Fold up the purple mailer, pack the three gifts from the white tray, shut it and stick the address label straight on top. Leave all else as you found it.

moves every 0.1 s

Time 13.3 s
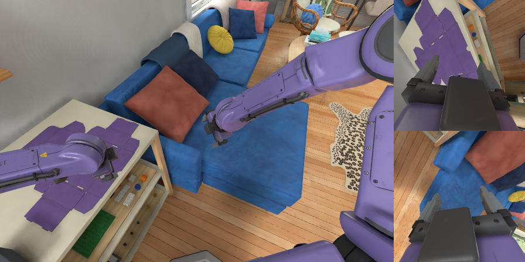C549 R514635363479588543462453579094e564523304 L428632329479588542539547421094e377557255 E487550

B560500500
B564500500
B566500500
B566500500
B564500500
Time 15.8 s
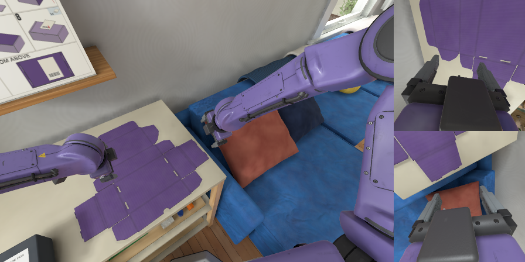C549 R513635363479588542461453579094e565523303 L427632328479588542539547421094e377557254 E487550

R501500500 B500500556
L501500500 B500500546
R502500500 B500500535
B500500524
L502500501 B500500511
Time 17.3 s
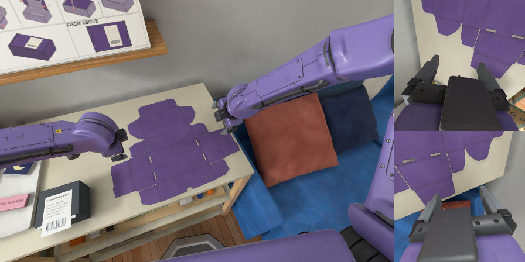C554 R525634362483588544468453582094e571521298 L436630335483588544532547418094e380556266 E492555

hold
hold
hold
hold
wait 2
R497511506500500500460 L497511505500500500466
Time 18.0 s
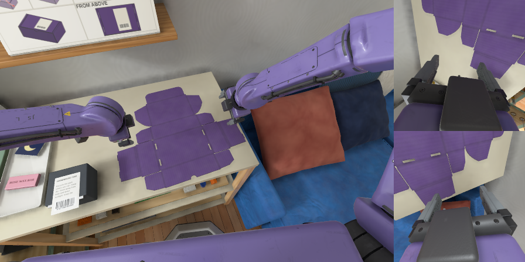C556 R529634362484588544471453583094e573521297 L440630338484588544529547417094e381555271 E494557

R494523513500500500460 L494524511
R490538521500499500460 L490539519
R487545525500499500460e482537531 L488547523500499500500
R488547524500499500460e486541530 L489547521e507522515
R491542519500500500475e490539524 L491542516e506521513
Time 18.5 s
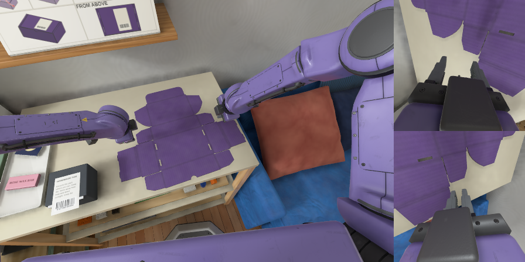C556 R524652371484588544470453583000e565533307 L435649346484588544530547417060e384562276 E494557

R495532511 L495532509e505517509
R497523505 L497523504
R499515501 L499516500
R500511500 L500511499
R501507500 L500506500
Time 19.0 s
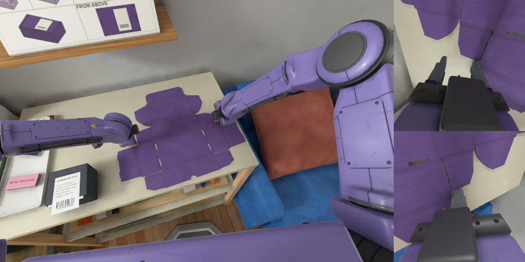C556 R523661374484588544470453583000e564544313 L434657348484588544530547417059e385567280 E494557

hold
hold
hold
R508503498 L509505499500501500500
R517502494499501500500 L520504498500502500500
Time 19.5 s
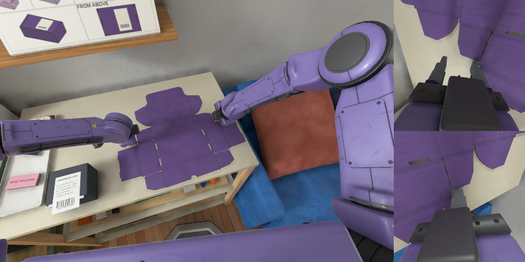C556 R524661374484588545470452583000e566544314 L435657349484588544530547417058e386567281 E494557

R529501490499503500500 L534502498500503500500
R537500488499504500500 L547502498500504499500e522502522
R541500488500504500500 L553502502500505499500e526504524
R541500489500504500500 L550502504500505499500e527505523
R538501489500504500500 L547502504501504498500e529504522
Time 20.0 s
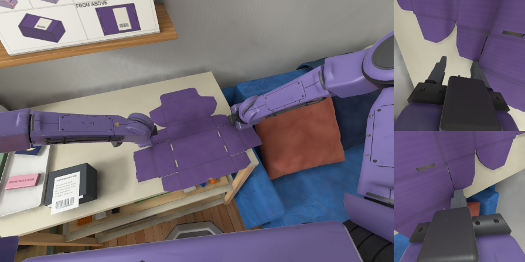C556 R541660368486588546475452584000e582543311 L454656348487588545523547415060e395566290 E494557

R537502490499504500500 L545502505501504499500e528504520
R538502490499504500500 L540501504501504499500
R538502489499504500500 L533502504501503499500
R534503492500504500500 L521502503
R527500493 L509500502
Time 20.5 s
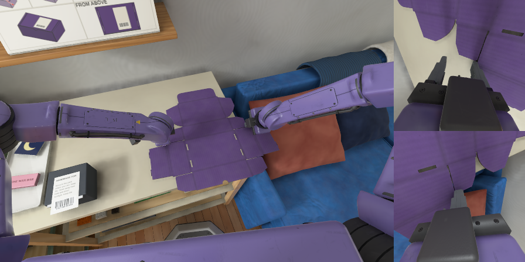C556 R557659363489588546480452586000e596542304 L468656349489588546519547414060e405567297 E494557

R513490495498502500500 L503491502500500499500
R497480496496500501500 L502482501
R478481490492499504500 L506480493e500489499
R463489482488497508500 L512486483e503492501
R453496478485497510500e398469510 L521494471e510496505
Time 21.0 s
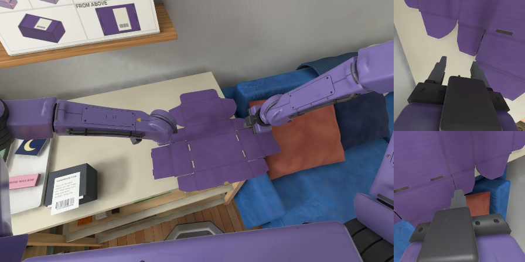C556 R551654358482592536482461590000e585532303 L472650345490588546519547414060e406564296 E494557

R451498478485496512500e392480504 L529499462e518497509
R450499474483496512500e411493498 L536502454e527498512
R449498473482496512500e442501496 L539502450e534498513
R448498471482496512500 L541502448e539499513
R448497472482496513500 L541502449e544498512
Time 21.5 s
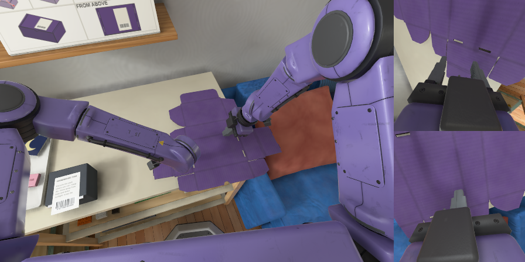C556 R527653346464593510482483597000e549527302 L489651324490588546519547414060e418562301 E494557

R450498474483496512500 L540503449e547500511
R455499477484496511500 L539502449e552501508
R465506482488497508500 L535502453e548502505
R479516489493498506500 L530502460e542502502
R490520495497499503500 L521501474e529502500
